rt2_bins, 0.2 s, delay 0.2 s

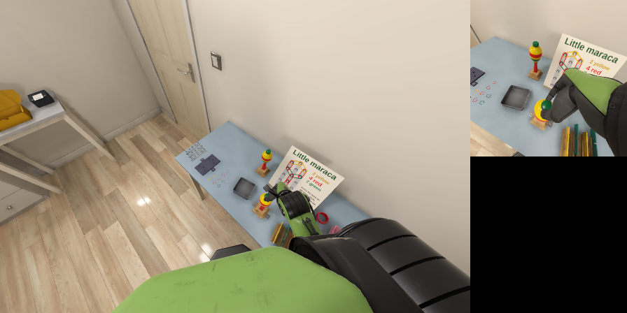R 333 -206 218, 14 38 -92, 64 -74 -21, 12, tips 15 27 124, 15 65 126, 7 45 63, -10 43 56. Base. Head -12 55. Camera 120 -16 863, 56 -12 -82, -21 -98 0

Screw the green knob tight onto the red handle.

0 129 129 128 100 147 209 205 128 128 128 128 129 128 128 128 131 128 127 130 128 128 128 128 128
